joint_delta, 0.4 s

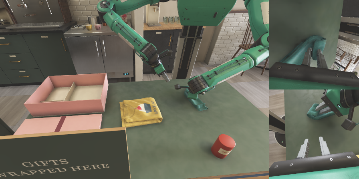R joints 66 56 -102 109 101 -46 -67, 441 -176 120, -17 55 -82, 96 29 -1, 30. L joints 55 4 -93 61 94 -98 -42, 436 -10 32, -68 12 -73, -71 14 69, 17. Torso joints 734. Base. Camera 1126 -216 541, -77 -18 -61, -22 98 -2

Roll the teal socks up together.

L531542482612434585560500 B500500500
